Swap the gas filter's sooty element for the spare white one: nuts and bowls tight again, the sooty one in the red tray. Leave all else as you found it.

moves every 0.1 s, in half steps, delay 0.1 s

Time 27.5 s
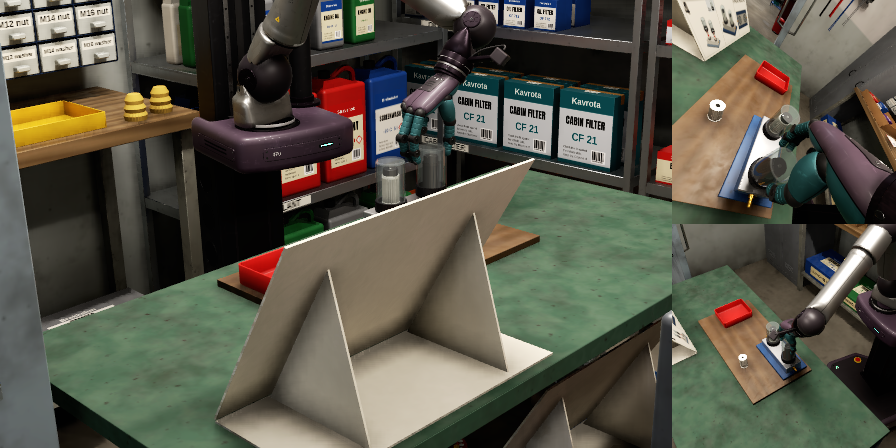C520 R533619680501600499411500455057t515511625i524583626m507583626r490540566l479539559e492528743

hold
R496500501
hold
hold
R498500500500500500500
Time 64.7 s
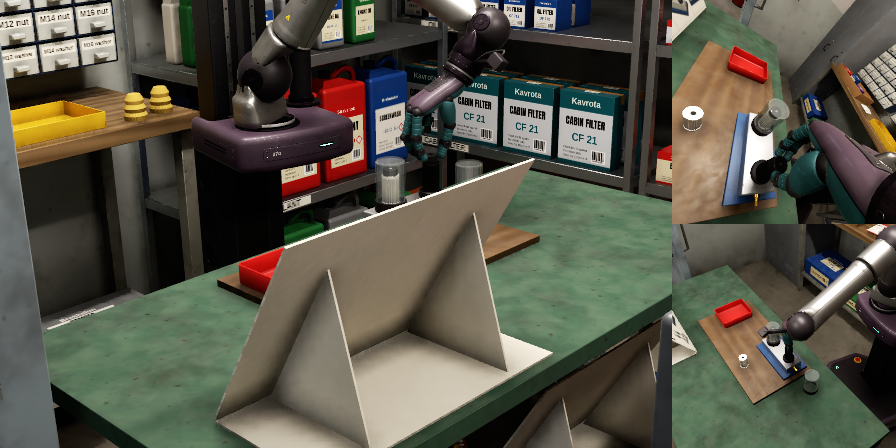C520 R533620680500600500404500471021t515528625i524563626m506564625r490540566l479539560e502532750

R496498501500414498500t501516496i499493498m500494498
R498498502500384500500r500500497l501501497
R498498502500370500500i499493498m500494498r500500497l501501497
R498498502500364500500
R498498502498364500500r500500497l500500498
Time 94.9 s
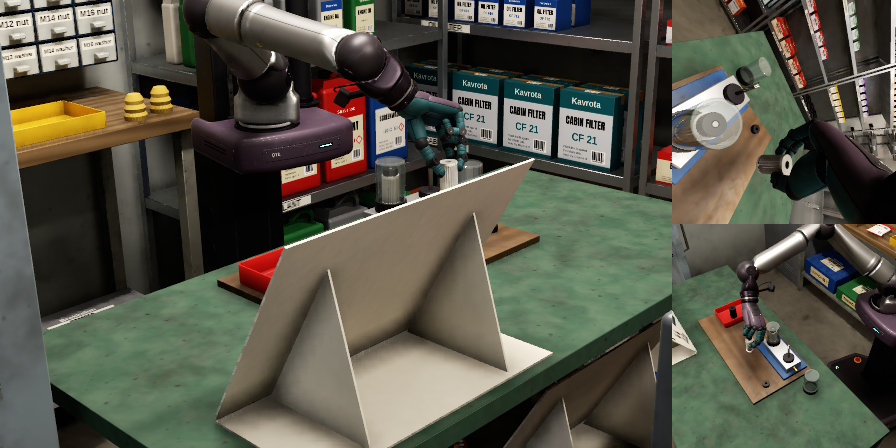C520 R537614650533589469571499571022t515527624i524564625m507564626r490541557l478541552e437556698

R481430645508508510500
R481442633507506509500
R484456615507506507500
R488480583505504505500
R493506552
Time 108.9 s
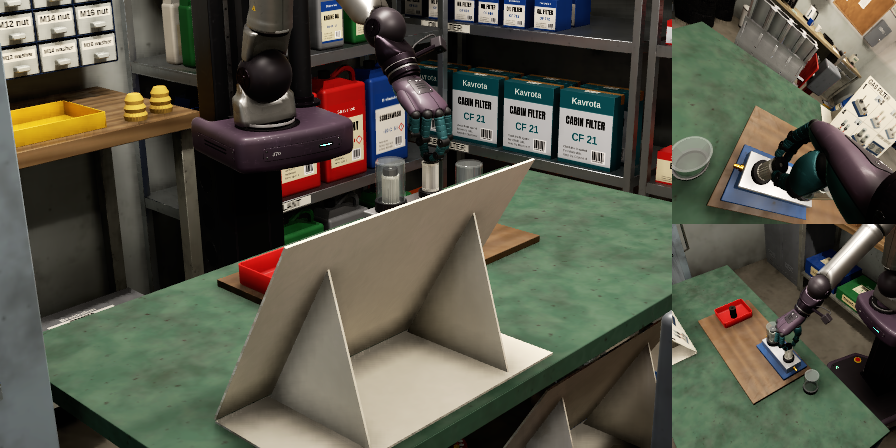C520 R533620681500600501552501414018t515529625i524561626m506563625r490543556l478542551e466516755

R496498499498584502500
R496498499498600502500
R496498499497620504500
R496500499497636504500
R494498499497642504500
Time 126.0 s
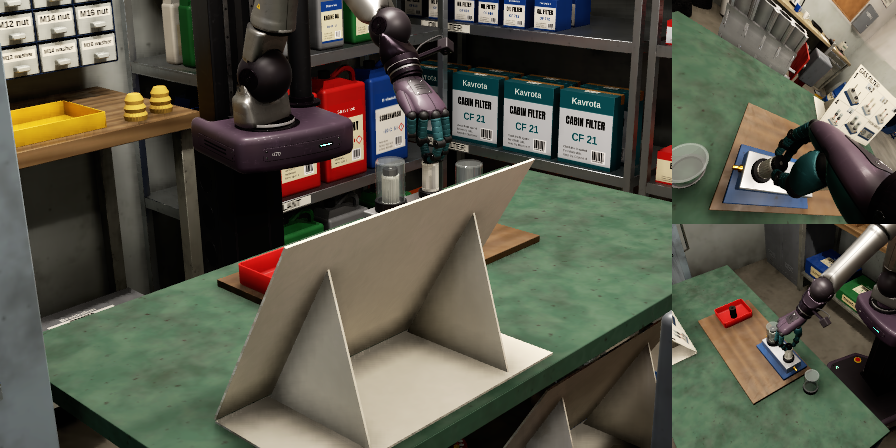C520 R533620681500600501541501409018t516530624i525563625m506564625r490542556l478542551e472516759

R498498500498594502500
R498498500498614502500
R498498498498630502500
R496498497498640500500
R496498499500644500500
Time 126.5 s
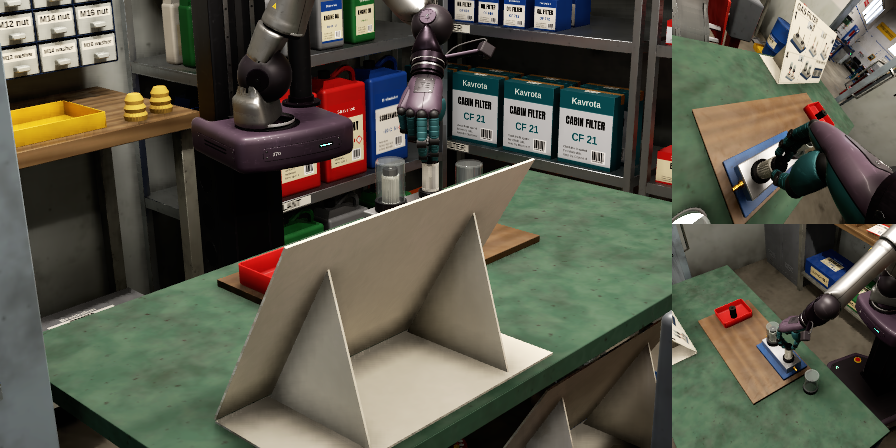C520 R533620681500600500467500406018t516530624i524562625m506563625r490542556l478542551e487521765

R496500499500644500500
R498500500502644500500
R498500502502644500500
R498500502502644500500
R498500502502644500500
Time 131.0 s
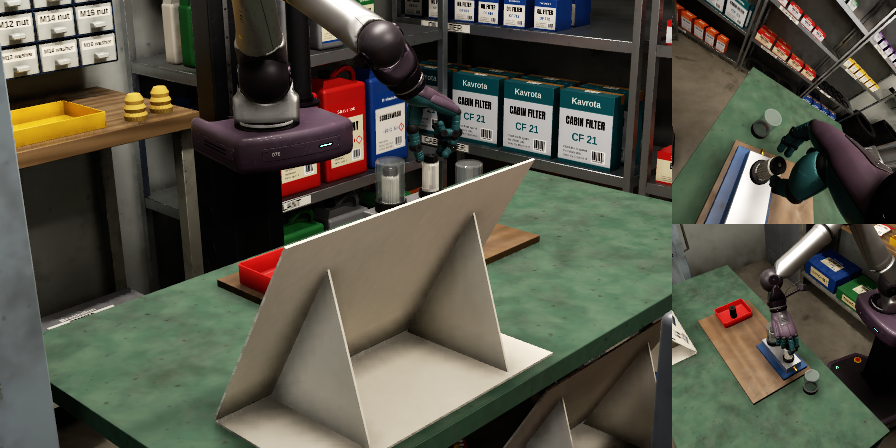C520 R533620681500600499578500562035t515522624i523572625m507572626r490540566l478539560e453532718

R496502499500360502500
R496502499502394502500
R498502502501438504500
hold
hold
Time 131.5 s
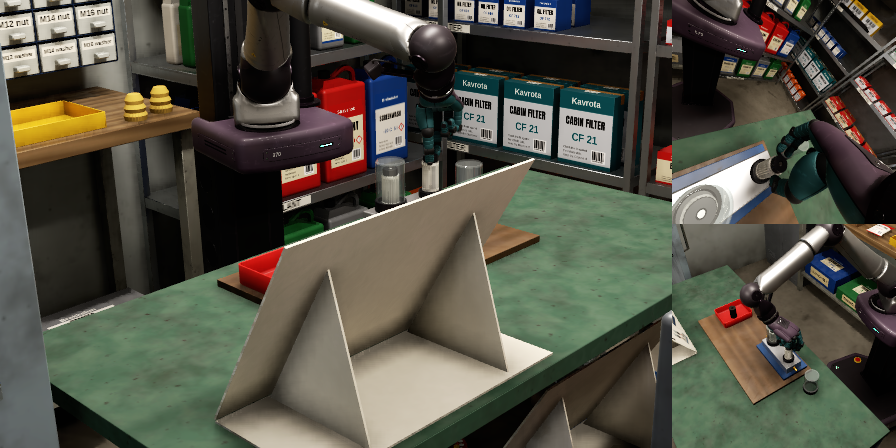C520 R533620680501600500515499599035t515522624i523572625m507572626r490540566l478539560e464546704

hold
hold
R498498500500498500500t500504500i500495500m500494500
R498498502500494500500
Ri500495500m500494500
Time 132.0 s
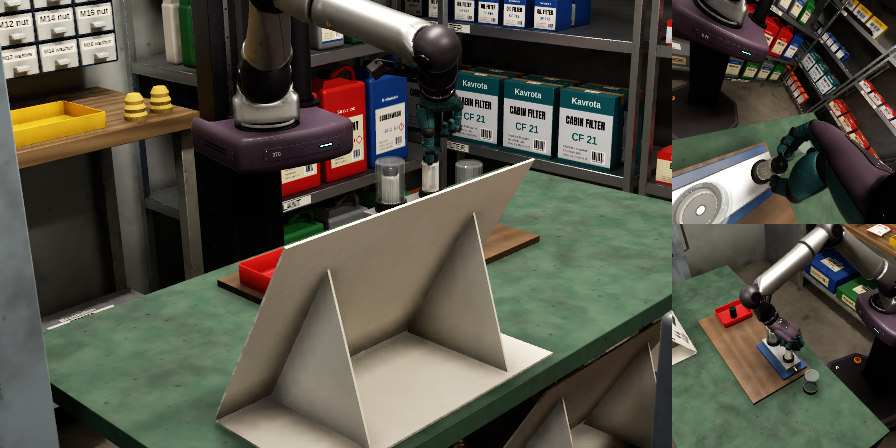C520 R533620680500600500512500599030t515524624i523569625m507569626r490540566l478539560e465547704

Rt500503500i500495500m500494499
Rt500503500i500495500m500494500
Rt500503500i500495500m500497500
Rt500499500i500495500m499500500
R498500500498508500500t500504499i500498499m499497498
R498500500498544500500t500511497i499496498m499493497r500500498l501500498
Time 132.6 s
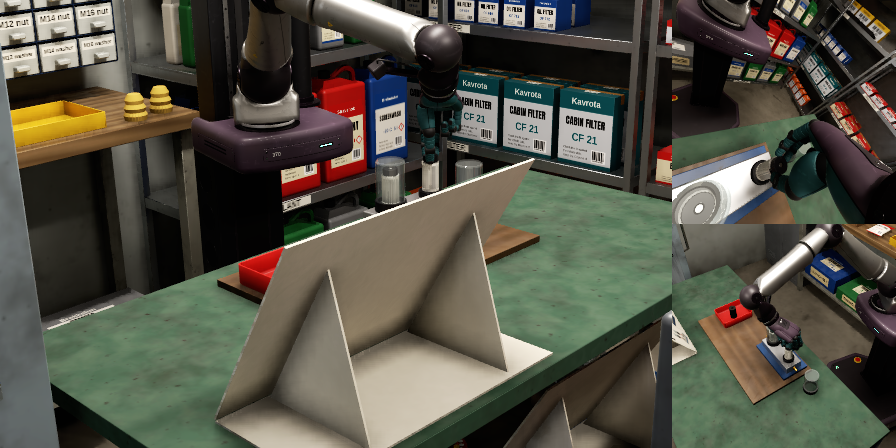C520 R533620681500600501510499600021t515526624i524562626m507563626r490540566l478539560e466547704

R498500500498584500500t501516496i499494498m500491497r500500497
R498498500500616500500t501516496i499492498m500491497l501500497
R498498500500630498500r500500497e437422570
R498498500500636498500i498492497r500500497l501500497
R496498499500638498500t502515496
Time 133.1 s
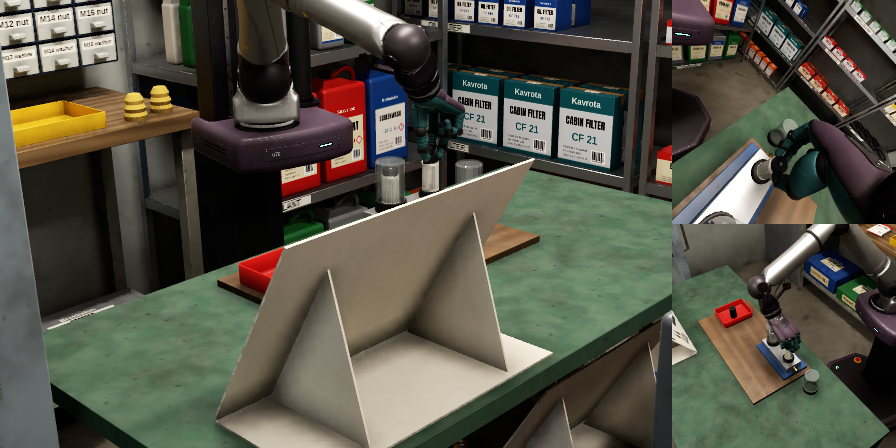C520 R533620681499600500561501579018t515529624i524562625m506562625r490540563l479539557e457538711

R496498499500638500500r500500497l500500498
R496498499500636500500i499493498l500500498
R496498501498632500500
R496500501498626500500r500501498l500501498
R496498501498610500500
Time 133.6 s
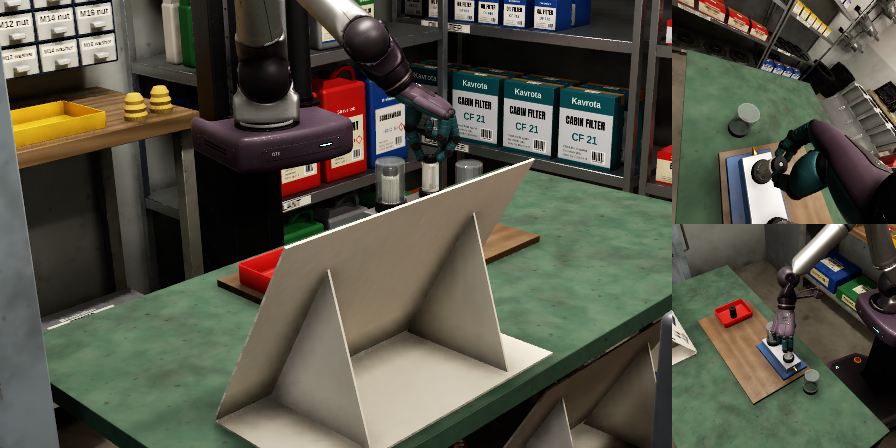C520 R533620680499600501600501494018t515529624i524562625m506562625r490540559l479539553e453522733

R496498501498592500500
R496498501498576500500r500501499l500501499
R496498501498570500500
R498498502498566500500e549494557
R498498502498566500500t503514495i498492497r499501499l500501499
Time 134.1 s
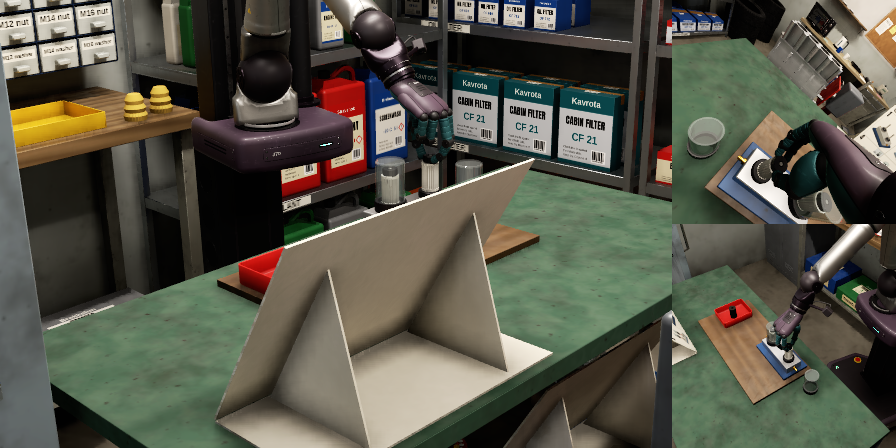C520 R533620680499600501574501433018t515529624i524562625m506562625r490541557l478541552e464517751

R498498502498564500500
R498498502498564500500
R498498502500574500500
R498498502500588500500e570514539
R498498500500604500500
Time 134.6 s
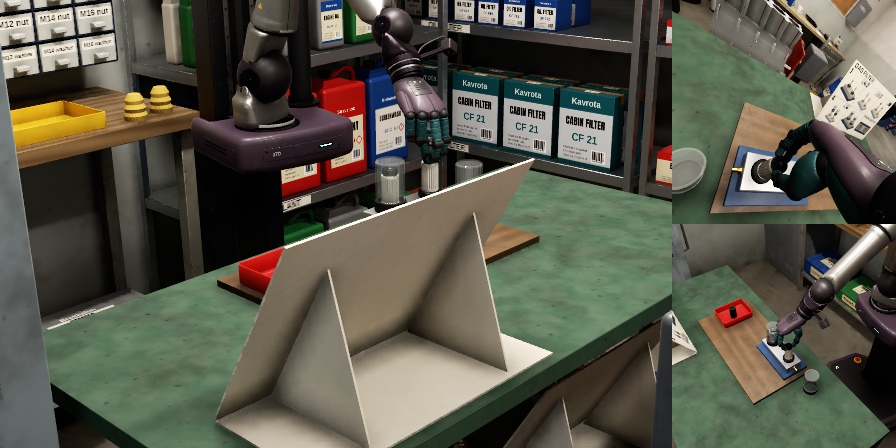C520 R532620680500600501535501406018t516529623i524562625m506562625r490542556l478542551e474517761

R498498500498618502500
R498498500498628502500
R500496502498634502500
R500496502500636502500
R500498502500638502500
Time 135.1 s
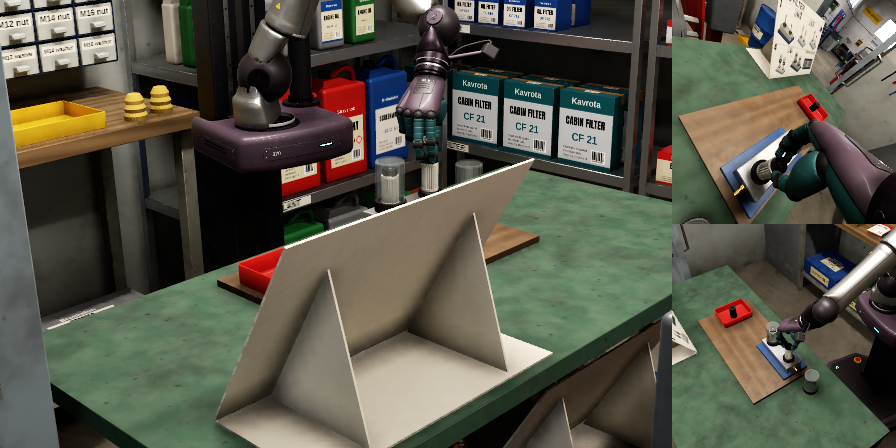C520 R532620680501600500455500411018t516528623i524561625m506561625r490542556l478542551e493524766

R500498502502636500500
R500498502502628500500
R500498502502616498500
R500498502502604498500
R499498504504594499500
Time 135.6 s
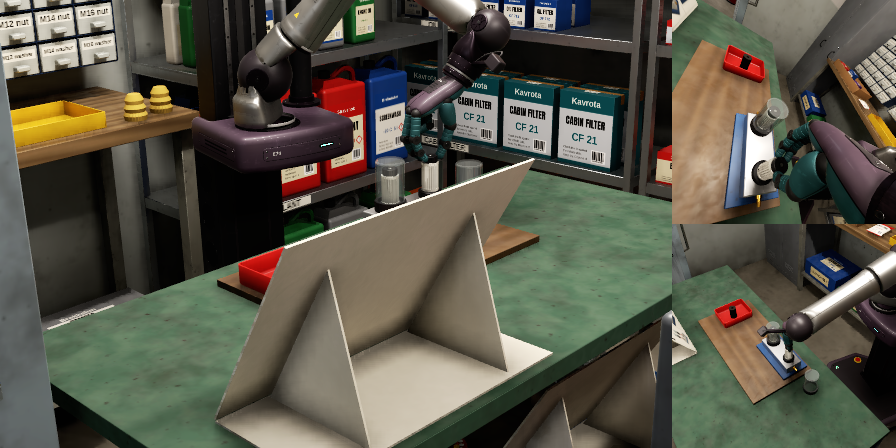C520 R532620680500600498401499483018t513528623i524561625m506562626r490542556l478542551e512539757

R499498504504586499500t507515497m499491496r500501500
R499498504504574499500
R499498504502550498500t509515496i498494498m499490495
hold
Rt511515496m500489495
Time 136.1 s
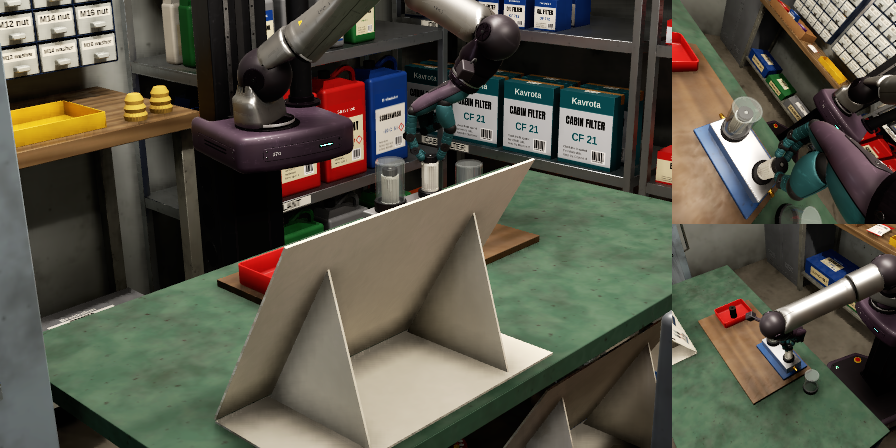C520 R532620680499600499408500539018t510529624i524560625m506563626r490543556l478542551e517547747

hold
hold
R500498500502504500500
R500498500500518500500t504515496
R500500500500536498500
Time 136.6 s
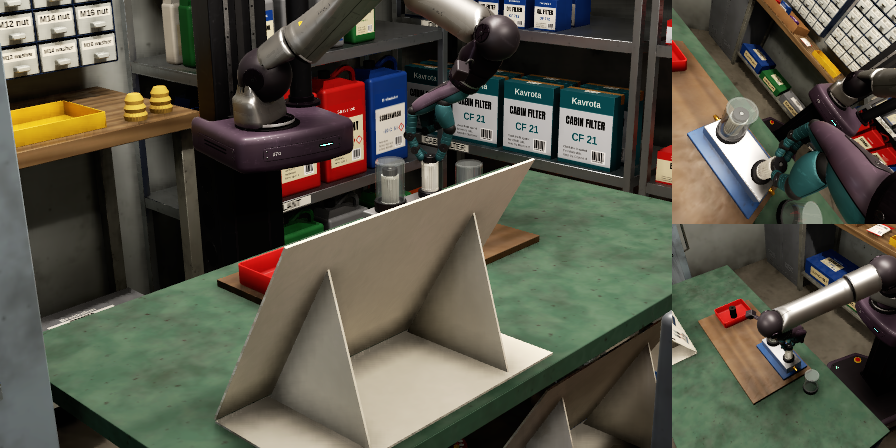C520 R532620680499600500410500544018t516529624i523562625m507563625r490543556l478542551e517547746

R498500502500550498500
R498498502500552498500
R500498502502538498500
hold
Rt509515496
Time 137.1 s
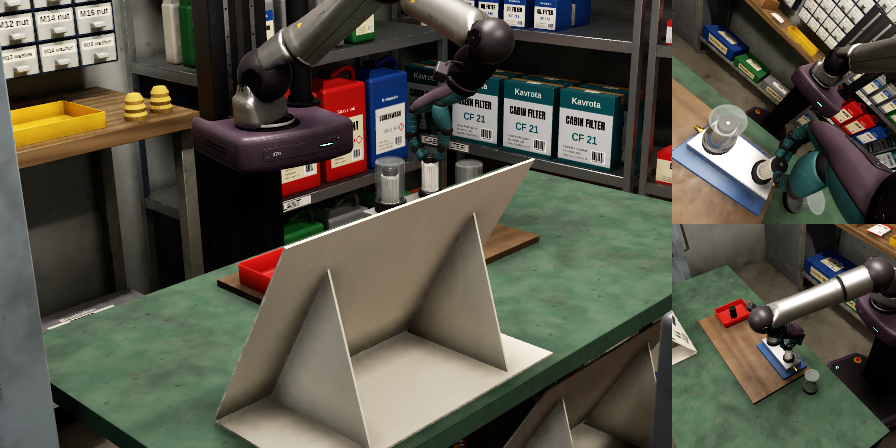C520 R532620680499600500426500567018t513529624i524561625m507563625r490543556l478542551e516550741

R500500502500504500500
hold
hold
hold
R500498502500522498500
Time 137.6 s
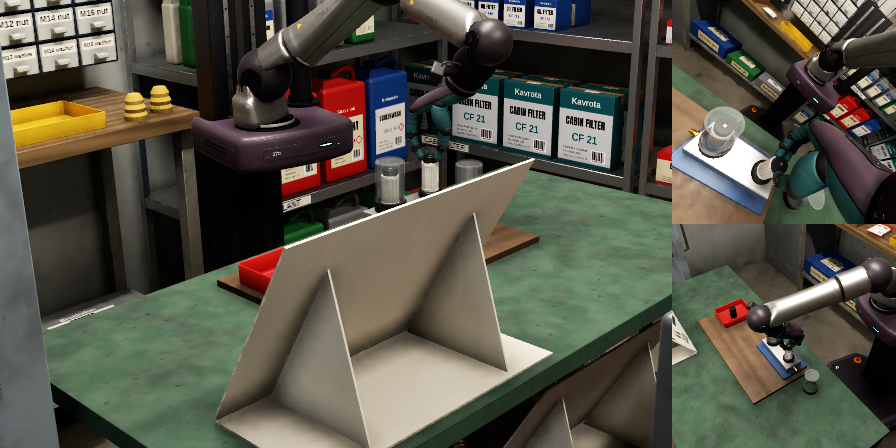C520 R532620680499600500429499570018t513529624i524561625m507563625r490543556l478542551e516550740

R500498502500540498500t511515496
R500498502500538498500
hold
Rt503514495
Rt499511496m498488495
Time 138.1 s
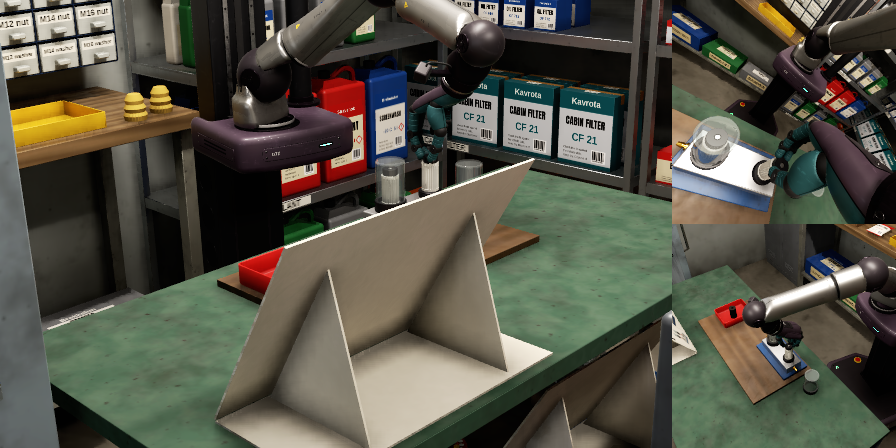C520 R532620680499600500443500582014t523532623i523560624m507564625r490543556l478542551e515551738

Rt496509497
hold
Rt498505499i499497499m500494498
R503500505500498498500t501500500i500501500m501500500
R503500505500496498500t501498500i500503500m501502500
Rt501496500i500504500m500504500
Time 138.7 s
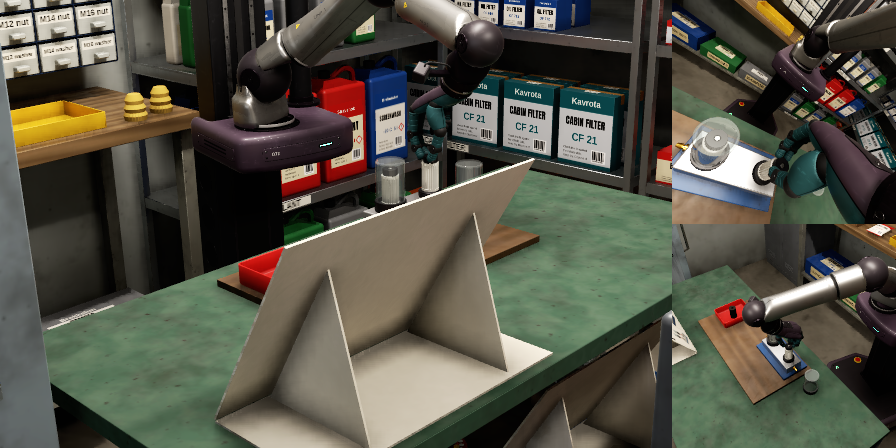C520 R532620680500600500443500582017t522531623i523561625m507565626r490543556l478542551e515551737

R502500502500488500500t497493500i500507500m500507499r500499502l500499501
R500498500500472500500t493491501i500508501r500498504l501497503
R498498500500446500500t493494501i500508501m500503500r500499503l500499504
R496498501500416500500t495498500i500503500r500499506l501499503
R496500501500394500500t498500500l501499505
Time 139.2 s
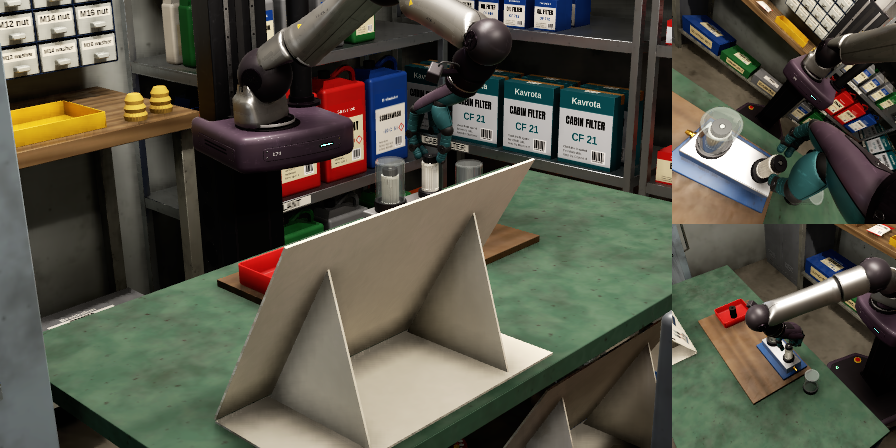C520 R533620680500600500428500569035t517522624i523572626m507572625r490541560l478540554e516550739

R498498502500380500500r500499505
R498498502500376500500t499500500r500500502l500500504
R498496500500374500500r500500502l500500502
R498496502500394502500
R498498502498432502500
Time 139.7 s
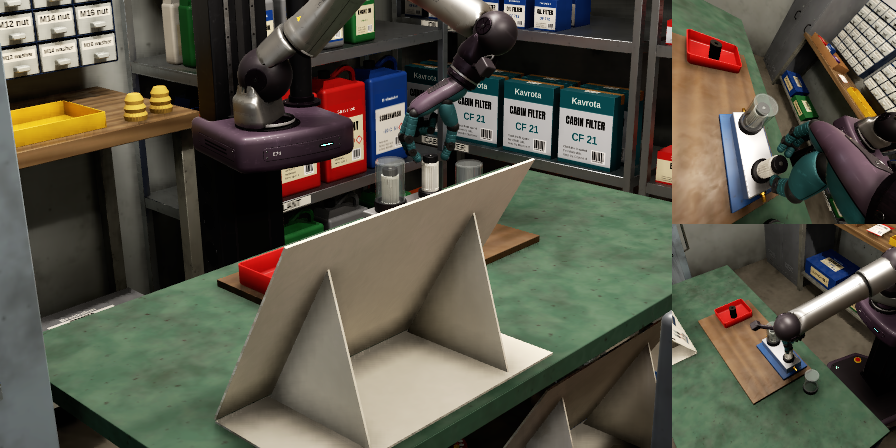C520 R533620680501600501400501493034t515522624i523571625m506571625r490540566l478539559e514541753

hold
hold
R498498500
hold
R496498501500500500500
hold
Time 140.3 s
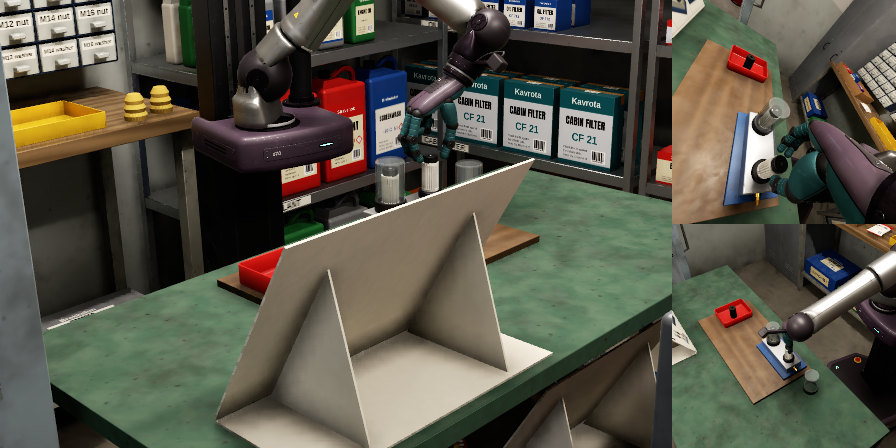C520 R533620681500600500404500472034t515522624i523571625m506571625r490540566l479539560e511537759

Rt500504500i500496500m500495500
hold
Rt500504500m500494499
Rt500503500i500496500m500494499
Rt500503500m500495500
Rt500503500i500496500m500499500
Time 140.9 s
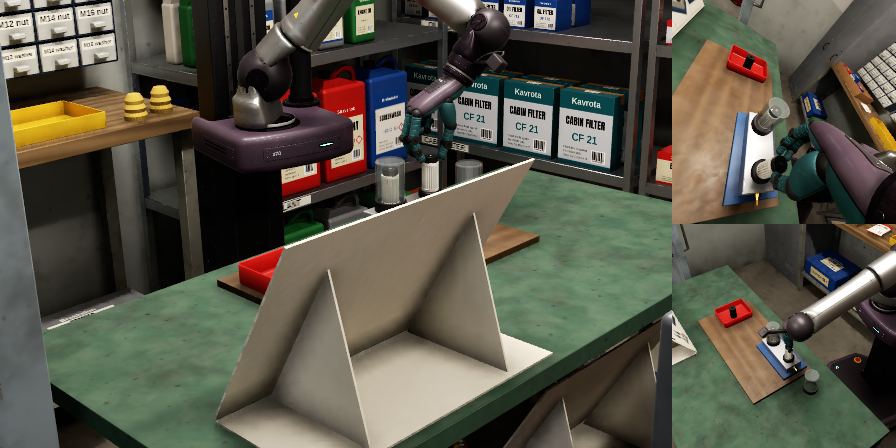C520 R533620681500600500404500472023t515527624i523566625m507564625r490540566l479539560e511537759

R498500500t500499500i500496500m500501500
Ri500496500
R498500502500508500500t500504499i500499500m500497499
R498500502500524500500t501511497i499497498m499494498r500500497l500501498
R498500502500540500500t501510498i499497499l501500497
R498500500500548500500t501511497i499495498m500494498r500500497l501501497
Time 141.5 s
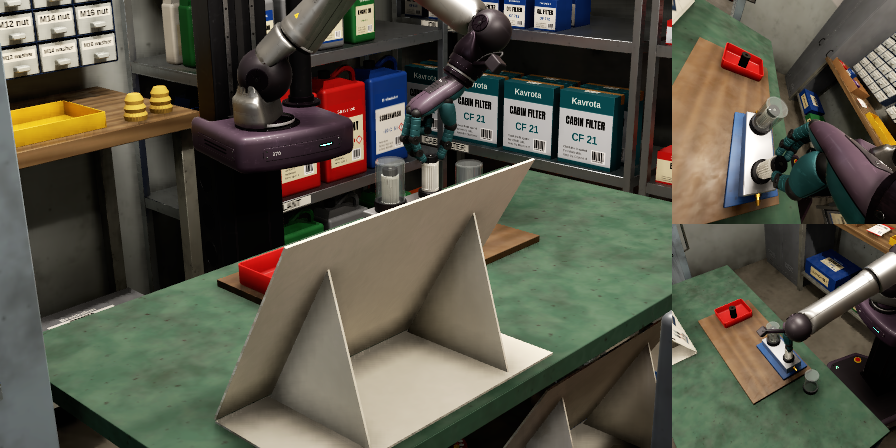C520 R533620681500600500402499479020t515529624i524564625m506564625r490540565l478539558e512538758

R496498499500552500500m500494498r500500497l501501497
R496498499500552498500t502510498r500500497
R496498501500544498500r500500497l500500498
Rt505512498m500493498r500500497l500500498
R498498502t506513497i499495499m500492497l500500498
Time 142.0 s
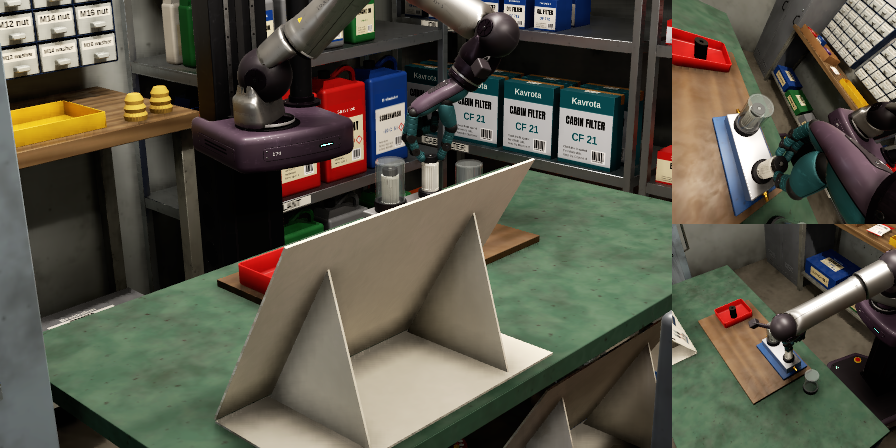C520 R533620680500600500401500513018t512529624i524563624m506563625r490540560l479540554e515543752

Rt506515496i499494499r500501497l500501498
R498498502500502500500t507515495m499491496l500501498
hold
Ri498493498r500501499l500501499
hold
hold
R496498501t507515496r499501499
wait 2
Rt504508498i499497499m500496499
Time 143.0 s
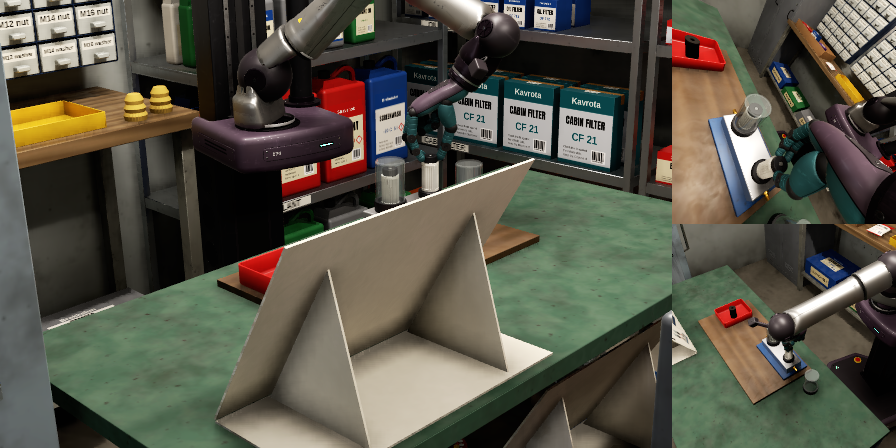C520 R533620681500600500401500516018t512529624i523563625m506563625r490543556l478542551e516544751

R496496499t500501500i500501500m500501500r501500500
Rt500498500i500502500m500502500
R496492499500496500500t500496500i500504500m500504500
R496474501500472500500t501490500i500511500m500511500r500499502l500499501
R499454504500442500500t502477500i500522500m500522500r500497503l501498505
R511446518500412500500t502475500i500526500m500526500r500498506l500499503
R524452535500392500500t502482500i500519500m500519500l501498504
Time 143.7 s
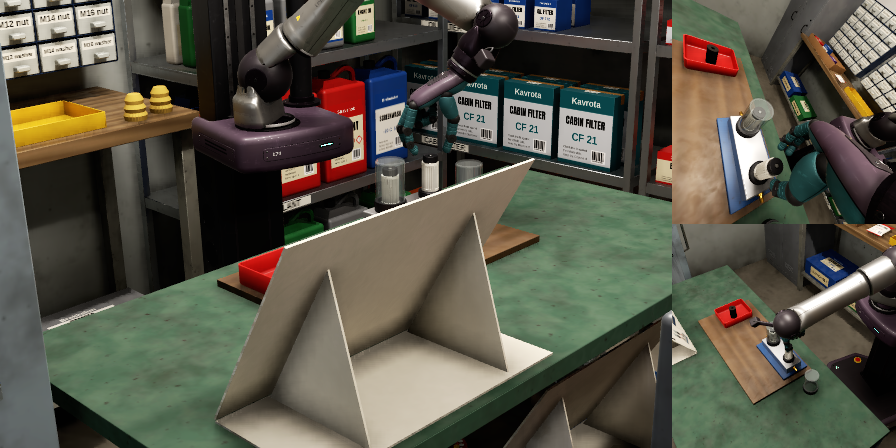C520 R533616681500600500400500497053t513512624i524580626m506580625r491540558l478540554e514541754

R549474559500380500500l501498503
R567496581500374500500r500500502
R577514593498370500500r500500502l500500502
R579524595498370500500
R567542581498372500500r499500502l500500501
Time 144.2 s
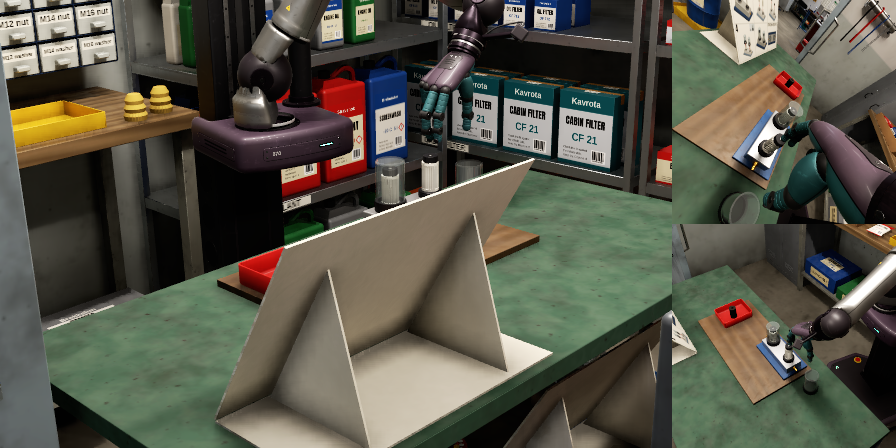C520 R544613694500600500438500422079t515500624i524594625m506594625r491540564l479539558e500527770

R550558564500378500500l500500501
R528560539500402500500r500500502l500500501
R513550520500430498500
R503532509500460498500
hold
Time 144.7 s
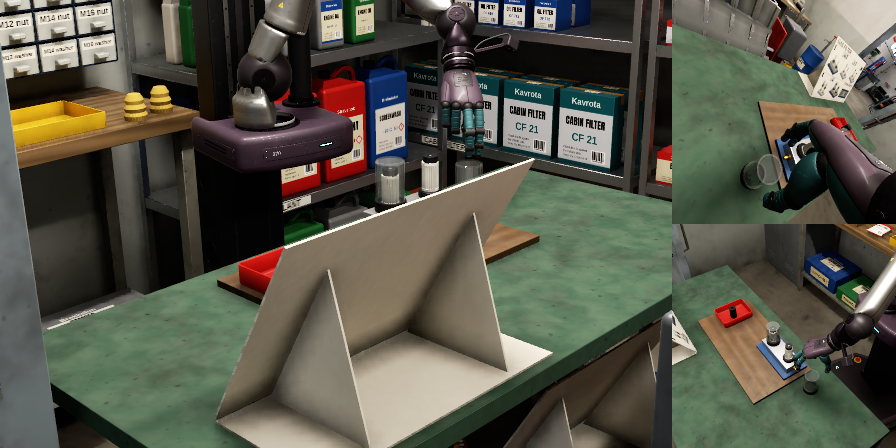C520 R553623704499600500506500400079t515500624i524594625m506594625r490540566l479539559e489521773

hold
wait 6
R498500500
R498500498
hold
R496498499
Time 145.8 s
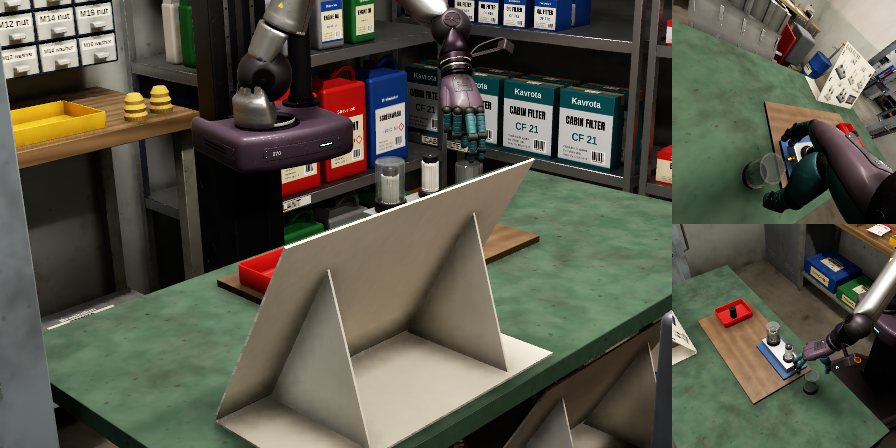C520 R553625704500600500510500401079t515500624i524594625m506594625r490540566l479539559e489521773

hold
hold
R496512501t500506500i500495500m500495500
R494528501
R494542501i500495500m500495500
R494546499t500505500i500495500m500495500
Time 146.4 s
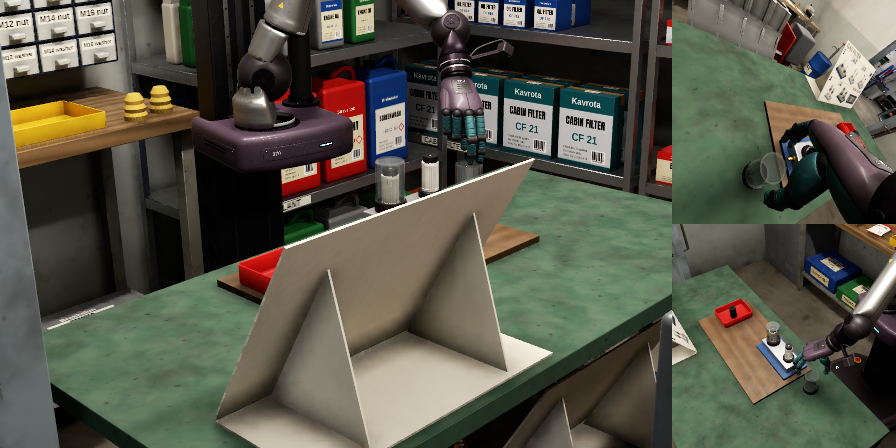C520 R553627704500600500510500401071t515504624i524590625m506590625r490540566l479539559e490521773

R494540499t500505500i500495500m500495500
R496530499t500505500i500495500m500495500
Rt500505500i500495500m500495500
Rt500505500i500495500m500495500
Rt500504500i500495500m500495500
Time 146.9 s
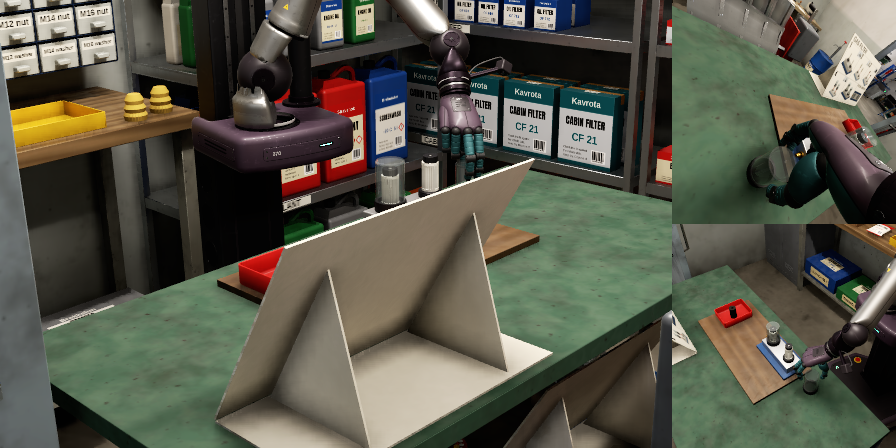C520 R552634704500600500510500401057t515510624i524583625m506583625r490540566l479539559e495524773

R498500502t500504500i500495500m500495500
Rt500504500i500495500m500495500
Rt500504500i500495500m500495500
Rt501500500i500499500m500499500
Rt501508499i500496499m500497499r500500499
Rt501517498i499493499m500493498r500500497l501501498
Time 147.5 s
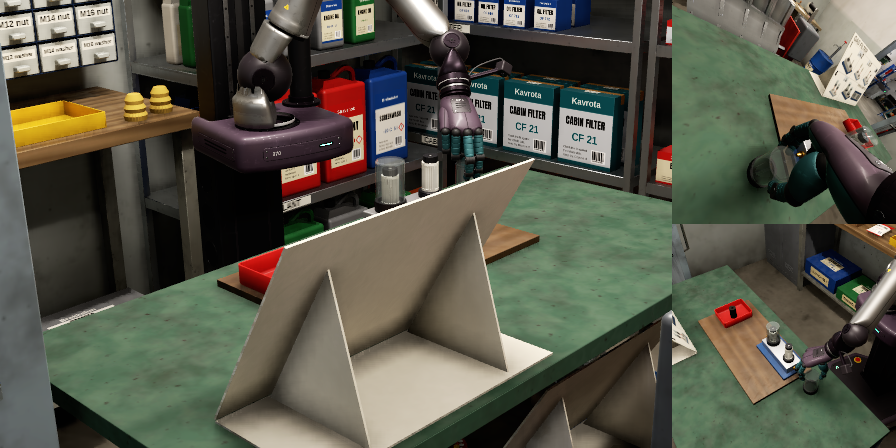C520 R552635704500600500510500401047t515514624i524576626m506576626r490540566l479539559e495524773

Rt502523496i499490498m500490497
Rr500500497l501501497
Rt502522496i499488498m500488497r500500497
Rl500500498
Rm500489497r500500497l500500498
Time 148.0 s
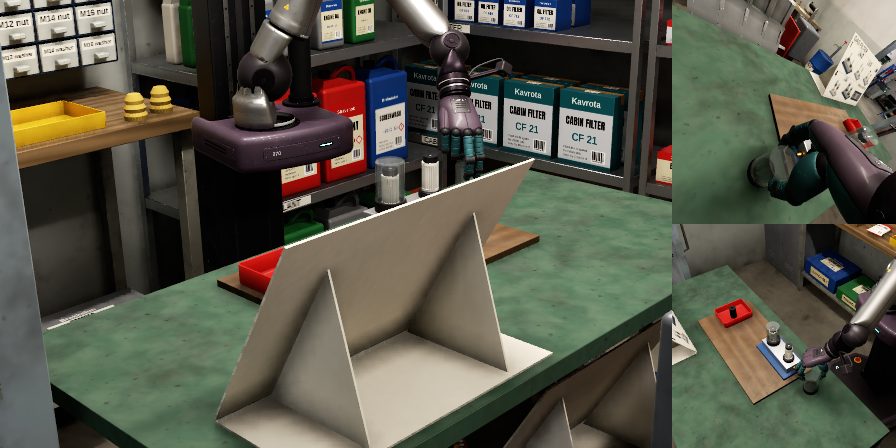C520 R552635704500600500510500401044t515517624i524576625m506575625r491540562l479540556e495524773

R498486500500484500500r500500497l500500498
R498464500500458500500
R496444499500434500500t502523495r500501497l500501498
R496434501500424498500
R496434501500422498500
